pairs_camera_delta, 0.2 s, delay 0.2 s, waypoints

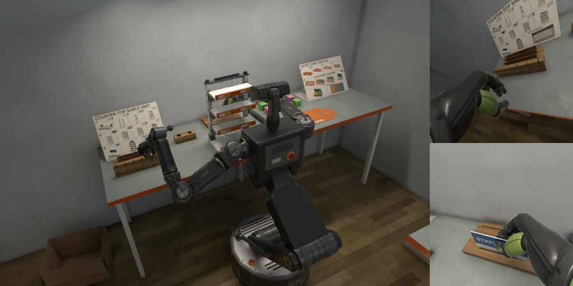R 67 -257 2145, -55 79 28, -38 -53 76, 0, tips 15 38 124, 21 52 126, 4 51 125, -12 51 122, -28 51 109. L -341 75 1534, 1 81 59, 82 33 -47, 16, tips 15 -32 124, 23 -62 125, 6 -63 125, -10 -40 66, -22 -39 60. Base. Camera 1798, -7 -84 -53

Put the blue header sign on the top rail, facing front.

R: position x=+13 y=-80 z=-63 thumb thumb_x=+1 thumb_y=+11 thumb_z=-4 index index_x=+0 index_y=-5 index_z=-2 middle middle_x=+0 middle_y=-2 middle_z=-1 ring ring_x=+0 ring_y=-1 ring_z=+0 little little_x=+1 little_y=+0 little_z=+1 | L: position x=+1 y=+0 z=-1 rotation rx=+0.1 ry=-0.1 rz=+0.1 grip=+1 thumb thumb_x=+0 thumb_y=+0 thumb_z=+0 index index_x=+0 index_y=+0 index_z=+0 middle middle_x=+0 middle_y=+1 middle_z=+0 ring ring_x=+0 ring_y=+0 ring_z=-1 little little_x=+0 little_y=+0 little_z=-1 | base forward=+1 left=+0 turn_left=+0.0
